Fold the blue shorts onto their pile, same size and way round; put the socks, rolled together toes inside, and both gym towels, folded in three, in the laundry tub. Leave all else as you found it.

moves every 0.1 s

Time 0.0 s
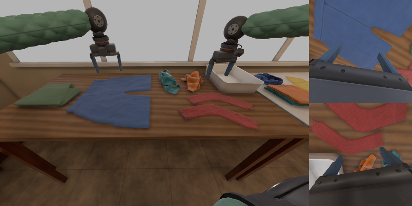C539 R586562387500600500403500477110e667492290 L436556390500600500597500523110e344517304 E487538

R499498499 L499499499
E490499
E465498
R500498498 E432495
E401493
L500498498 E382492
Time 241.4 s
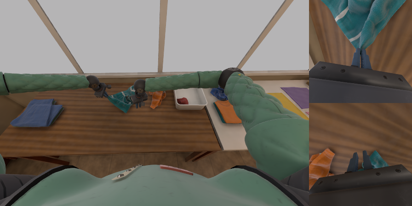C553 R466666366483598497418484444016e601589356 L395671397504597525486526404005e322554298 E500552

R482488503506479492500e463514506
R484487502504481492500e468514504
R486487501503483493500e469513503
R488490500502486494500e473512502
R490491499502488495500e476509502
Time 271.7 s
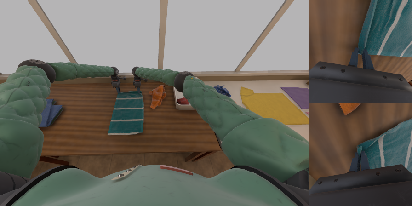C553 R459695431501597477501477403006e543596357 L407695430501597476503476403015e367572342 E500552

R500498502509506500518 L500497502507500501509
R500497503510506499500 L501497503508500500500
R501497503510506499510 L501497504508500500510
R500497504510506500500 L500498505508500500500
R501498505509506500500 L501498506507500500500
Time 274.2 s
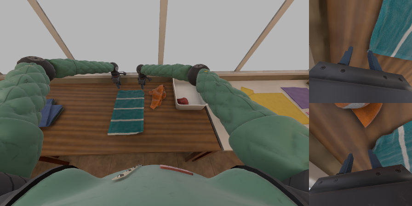C553 R469688444499600506475506403045e560587361 L407688445500600495503495400045e368568343 E500552

R496484491497495499500 L503484491
R496485491498495499500 L502484491
R494484490498496500500 L502483491
R496485490498496500500 L501485490
R497487492498497500500 L501487492
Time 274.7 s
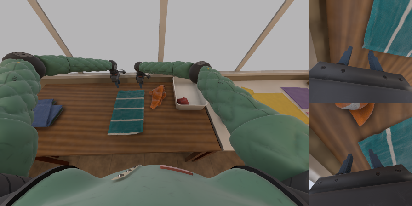C553 R466681440500600502484502401048e561584362 L408681441500600495503495400048e362562340 E500552

R498491494499498500503 L502490494499500500503
R500495497499499500500
hold
R501498499
hold
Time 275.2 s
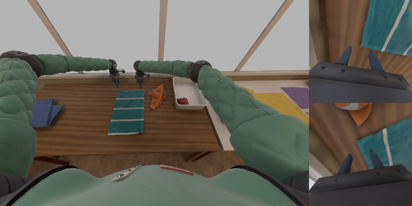C553 R466679439500600500486500401051e561583362 L408679440501600494503494400051e361561340 E500552

hold
hold
hold
R501499493500499500500 L503498492501500501500
R500500486500497500500 L505499484
R499500479500496500500e498504499 L507500477502499500500e498501497
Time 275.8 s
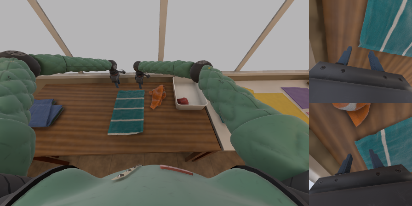C553 R465679436500600500488500401051e563583362 L409679436500600495503495400051e359560338 E500552

R499500475501495500503e499503500 L509501472502500500503
R498501473500494500500e499504499 L510501469502500500500
R498504472500493500504 L509502470502500500504
R498506473500493500500 L509505471
R498507473500493500500 L510507470501500500500
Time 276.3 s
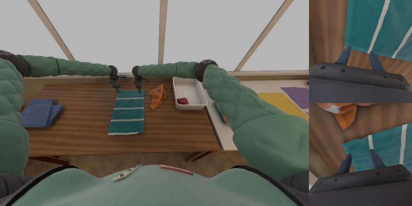C553 R464681423500600501499501400055e569583363 L413681422500600499503499400055e352557333 E500552

R498508474 L511508471501500500500
R497509473499498500500 L510510472e500507499
R497513474 L510513473e503509502
R497515477 L510515476e505511504
R499515481e493514497 L508514481e506512504
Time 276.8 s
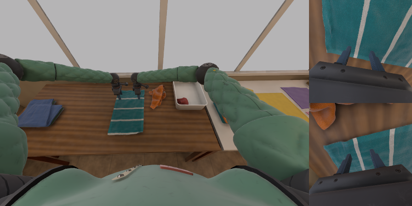C553 R462688410500600500503500400055e571586362 L419688408500600500503500400055e349558331 E500552

R499509488e492509497 L506508488
R500504494e491506498 L503504493
hold
R501497499
hold
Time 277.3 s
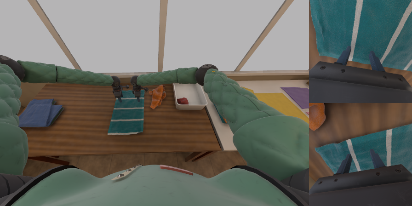C553 R462691407500600500503500400055e571588361 L420691405500600500503500400055e349560331 E500552

R501499499 L501499499
R501503498 L501503498
R501508496 L501508496
R501510495 L501510495
R501510495 L501510495
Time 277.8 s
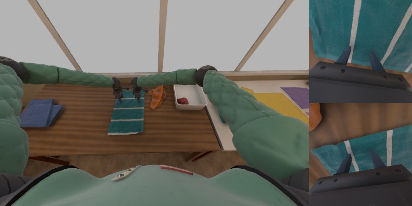C553 R462694406500600500503500400055e570590361 L420694404500600500503500400055e350562331 E500552

R501510494 L501510496
R501510494 L501509496
R501505496 L501505497
hold
hold
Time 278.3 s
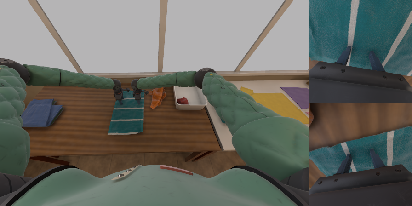C553 R462698405500600500503500400055e570592361 L420698404500600500503500400055e350564332 E500552

hold
R501502498500500500490 L501501497500500500490
R501502498500500500490 L501501497500500500490
R501502498500500500490 L500501498500500500490
L500501498500500500490
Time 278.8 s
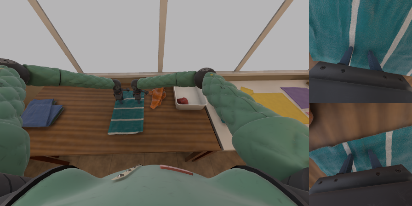C553 R462698405500600500503500400046e570592361 L420698404500600500503500400045e350564332 E500552

hold
hold
R502502499500500500493
hold
hold
hold
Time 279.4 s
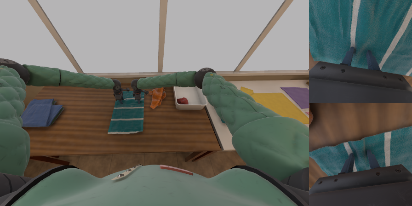C553 R462698405500600500503500400039e570592361 L420698404500600500503500400038e350564332 E500552

R502502499500500500492 L500501498500500500493
hold
hold
hold
R502502499501500500490 L500501498499500501490
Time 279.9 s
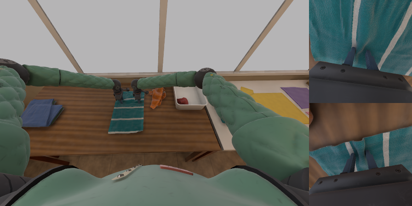C553 R462698405500600500503500400023e570592361 L420698404500600500503500400023e350564332 E500552

R502502499501500500490 L500501498499500501490
L500501498500500500500
hold
R502502499500500500493 L500501498500500500493
hold
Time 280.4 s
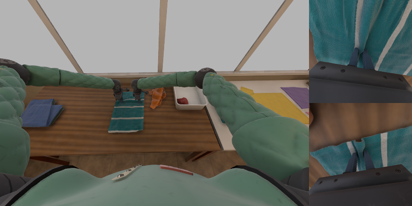C553 R462698405499600501503501400022e570592361 L420698404500600500503500400015e350564332 E500552

hold
hold
R502501499500500499493 L500501498500500500493
hold
R502502499
hold
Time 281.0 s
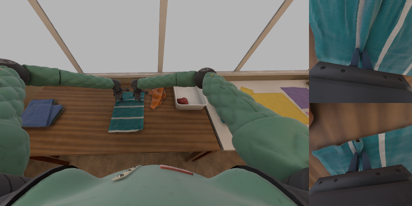C553 R462698405500600500503500400012e570592361 L420698404500600500503500400010e350564331 E500552

R503501499500500500494 L500501498500500501495
R503501499500500500494
R503502499500500500495
R502501499500500500495
hold
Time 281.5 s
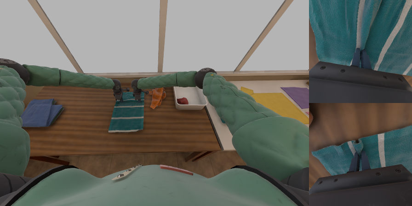C553 R462698404499600500503500400008e571592360 L420698404500600500503500400005e350564332 E500552

L500501498500500500490
hold
hold
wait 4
R502494499 L500494497
R502486498 L500486496e502496502
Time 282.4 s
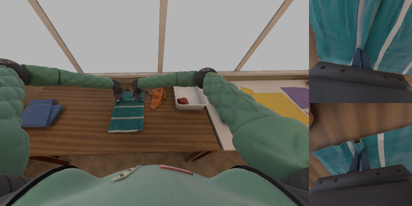C553 R462697404499600500503500400008e571592360 L420697403500600500503500400004e349564331 E500552

R502476497 L500476496e499491500
R501469495 L501469495e497487499
R501467494e500486505 L501466494
R501466495e500484504 L500465495
R501466496e499485503 L500465497
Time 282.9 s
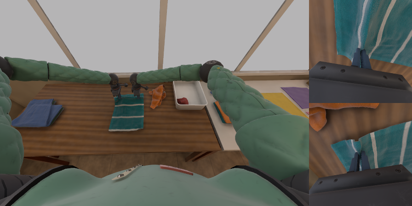C553 R462681402500600500503500400008e575583362 L420681401500600501503501400004e345555327 E500552

R501467496e499487503 L501467496
R501467496 L501466497
R502466497 L501467496
R502467496 L501466496
R502466496 L501466496
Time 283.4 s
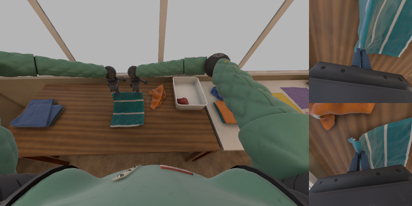C553 R462664401500600500503500400008e579574364 L420664399500600501503501400004e341547323 E500552

R501466496e498485503 L501466497
R502468496 L501468497e501488500
R502467497 L501467497
R502468497 L502467496
R502466497 L502467497
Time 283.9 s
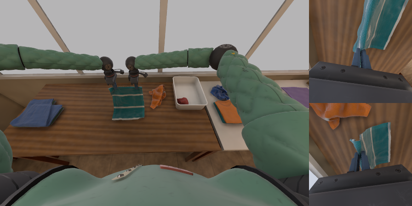C553 R462647399500600500503500400008e582564365 L420647398500600501503501400004e337539318 E500552

R503467497 L502466497
R503467498500499500500e497485502 L502467497499499500500e501489500
R503467499500498500500 L503467497500497500500e503487501
R504467500500497500500 L504467497500497500500
R506468501500496500500 L505468497500497500500
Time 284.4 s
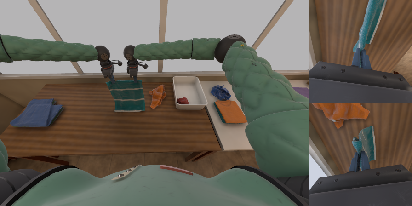C553 R464630400499600500506500400008e584555365 L422630398501600500506500400004e335532315 E500552

R507467502500496499500 L506466497500496501500
R508469502500496499500e500486501 L508468497500496501500
R509468504500496500500e501486500 L509468497500496500500e506496506
R510468505500496500500e502488499 L511468498500496500500e507489506
R511470505500496500500e502490499 L512470497500496500500e509487507
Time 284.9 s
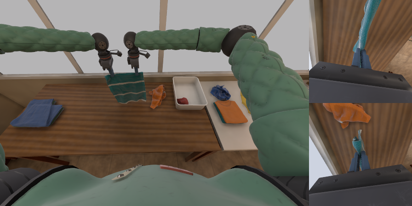C553 R468615402500600500514500401008e588547364 L426614397500600500513500401004e335526313 E500552

R513470506500495500500 L514469498500495500500
R515473508500491500500 L516473497499491500500
R517474511500488500500 L520474497500488500500
R520477513500487500500 L523477497500487500500
R521479514500488500500 L525480497500487500500e519488517
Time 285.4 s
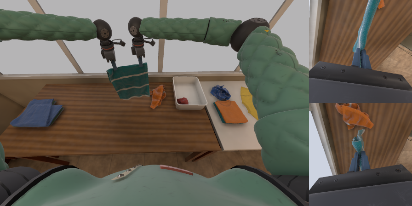C553 R476602408500600500532500405008e594541363 L435602396500600500531500405004e339519316 E500552

R521482515501488500500 L527482498500487500500
R522483517501488500500 L529483498500488500500
R522487517500488500500e503498499 L530487497500488500500
R522489517500487500500 L531489498500487500500
R520493516501487500500 L530493499500487500500
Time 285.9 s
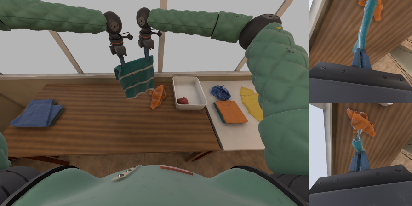C553 R486595418499600500553500415008e600537361 L450595396500600500552500415004e348513323 E500552

R518495516501487500500 L529495500500487500500e525495521
R517497516500487500500 L529496500500486500500e527494521
R517497516500486500500 L530496500500486500500e528497522
R517497516500487500500 L531497501500487500500e528499522
R517497516501487500500 L532497501500487500500e530498522
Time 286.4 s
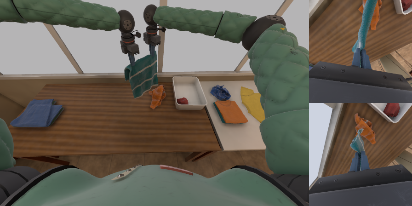C553 R495594427499600500572500430006e603538359 L466594397500600500572500430004e359509331 E500552

R517497516501486500500 L533497502500486500500e531499522
R517498515500487500500 L532497502500486500500e530499520
R515498514500487500500 L531498502500486500500e529500519
R514498513501486500500 L530498502501486500500e531500519
R514498513501487500500 L531498502501487500500e531502519
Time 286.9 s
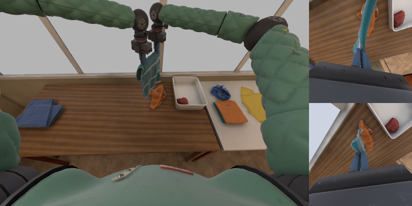C553 R502594435499600500587501451006e605539359 L481594399499600500587500450004e373505339 E500552

R514498512500488500500 L530498502500488500500e531502518
R514498511500488500500 L531498502500488499500e531502517
R514498511501488500500 L532498504500488499500e533503517
R514498510501488500500 L532499504500487500500
R514498510500487500500 L532499504500487500500
